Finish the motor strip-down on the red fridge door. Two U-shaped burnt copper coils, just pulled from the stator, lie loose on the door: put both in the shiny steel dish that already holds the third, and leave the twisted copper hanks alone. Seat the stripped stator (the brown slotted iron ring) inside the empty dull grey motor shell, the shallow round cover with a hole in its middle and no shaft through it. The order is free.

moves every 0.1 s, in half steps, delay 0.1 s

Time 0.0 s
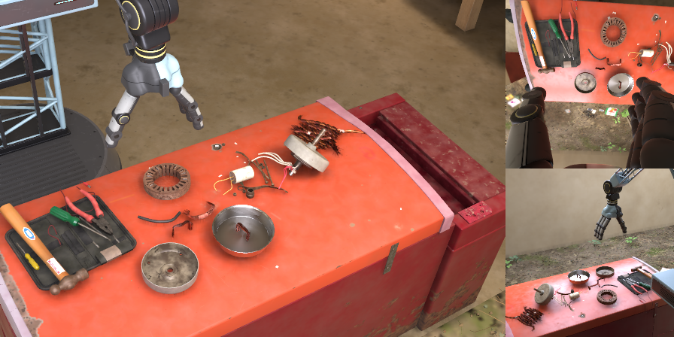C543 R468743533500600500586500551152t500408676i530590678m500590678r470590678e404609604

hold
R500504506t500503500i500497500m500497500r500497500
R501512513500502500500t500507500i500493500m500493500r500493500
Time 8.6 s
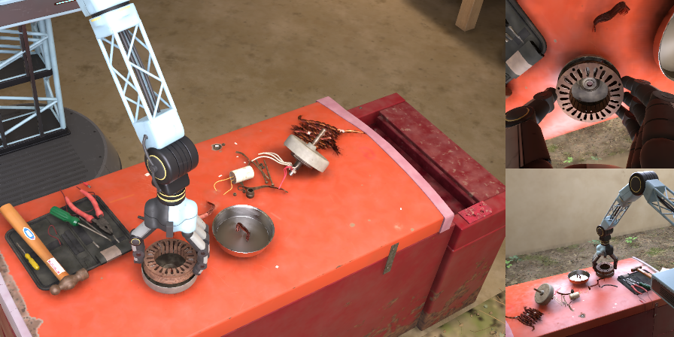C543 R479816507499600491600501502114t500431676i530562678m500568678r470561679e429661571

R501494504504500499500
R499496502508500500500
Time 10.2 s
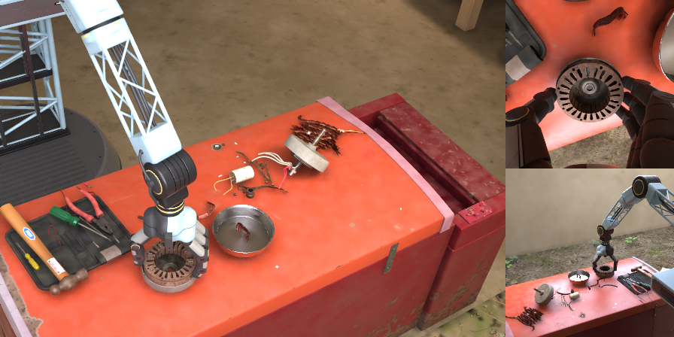C543 R478819507499600502600501501115t500430676i530562678m500568678r470561679e424667565

Rt500486502i500548489m500510503r500549489
Rt500476499i500549486m500515500r500550486
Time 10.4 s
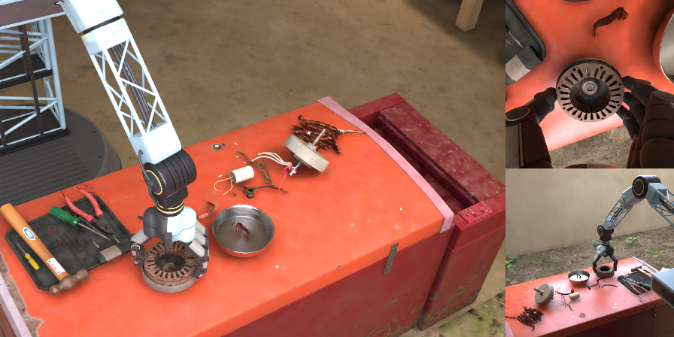C543 R478819507499600502600501501116t500432677i530566679m500571679r470565679e424667565

Ri500536484r500537483
Rt500487497i500520487m500513497r500520487
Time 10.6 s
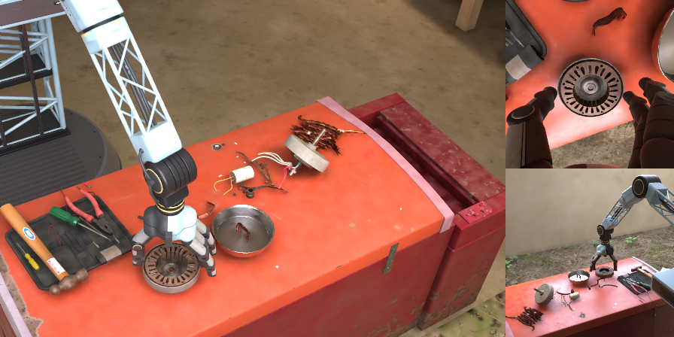C543 R479819507499600502600501501141t500416678i530609669m500581680r470609669e424667565

Ri500511491r500512490
Rt500497499i500508493m500505499
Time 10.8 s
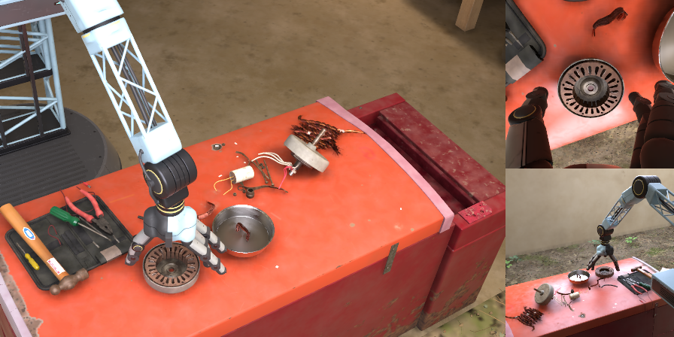C543 R478819507499600502600501501152t500410677i530617664m500586679r470617663e424667565

Ri500504496
Rt500501500m500498500
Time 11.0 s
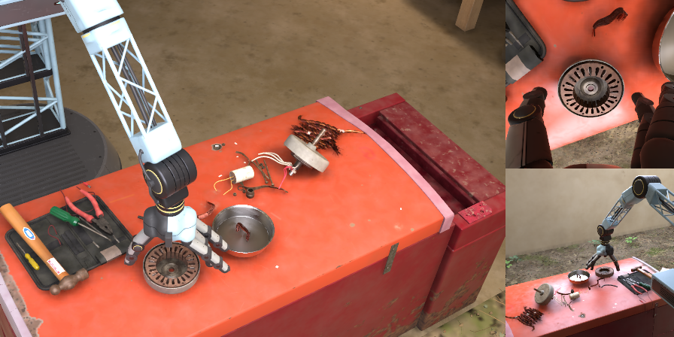C543 R478819507499600502600501501152t500408676i530623658m500590678r470623658e424667565

R500494500t500506500m500494500
R499486502t500509500m500491500
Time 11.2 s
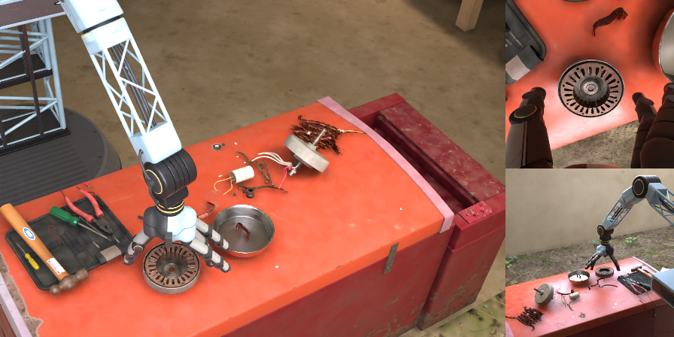C543 R478819507499600502600501501152t500408676i530624657m500590678r470624657e424667565

R501474504500498500500t500510500m500490500
R504468509500496500500t500510500m500490500
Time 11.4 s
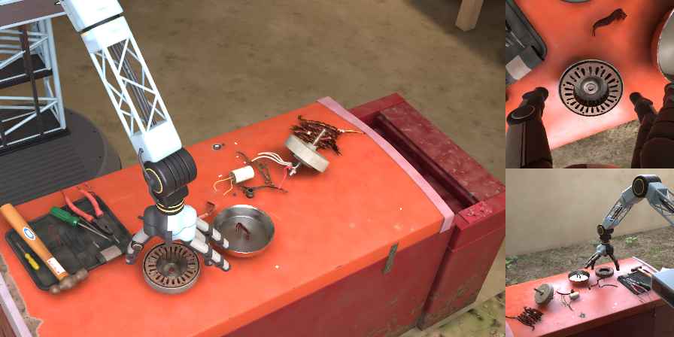C543 R478817507499600502600501502144t500415676i530625657m500582678r470624657e424664565

R509468527500492500500t500509500m500489500
R515474545500488500500t500507500m500489500
